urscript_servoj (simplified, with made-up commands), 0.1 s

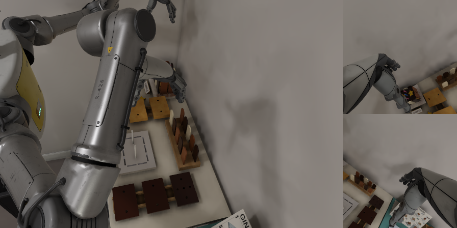R joints 91 86 -41 113 -86 98 -130, 478 -270 649, 0 0 -100, 100 0 0, 104, tips 9 -10 133, 25 112 135, 7 113 135, -11 113 131. L joints 65 49 -20 116 58 -116 53, 643 248 570, 0 0 -100, -100 0 0, 104, tips 9 10 133, 25 -112 135, 6 -113 135, -11 -113 131. Torso joints 928. Base. Camera 344 -703 1105, 26 60 -75, 95 -31 8
right: servoj([1.5819, 1.5029, -0.7205, 1.9707, -1.5049, 1.7116, -2.2629])
right: rq_move(0)
right: set_thumb([0.009, -0.010, 0.133])
right: set_index([0.025, 0.112, 0.135])
right: set_middle([0.007, 0.113, 0.135])
right: set_ring([-0.011, 0.113, 0.131])
left: servoj([1.1376, 0.8502, -0.3461, 2.0161, 1.0146, -2.0224, 0.9222])
left: rq_move(0)
left: set_thumb([0.009, 0.010, 0.133])
left: set_index([0.025, -0.112, 0.135])
left: set_middle([0.006, -0.113, 0.135])
left: set_ring([-0.011, -0.113, 0.131])
set_torso([0.928])
set_base([0.000, 0.000, 0.0000])

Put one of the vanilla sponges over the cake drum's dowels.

right: servoj([1.5842, 1.4915, -0.7252, 1.9636, -1.5113, 1.7134, -2.2624])
left: servoj([1.1352, 0.8514, -0.3476, 2.0060, 1.0115, -2.0152, 0.9140])
set_base([-0.023, -0.051, 0.0540])
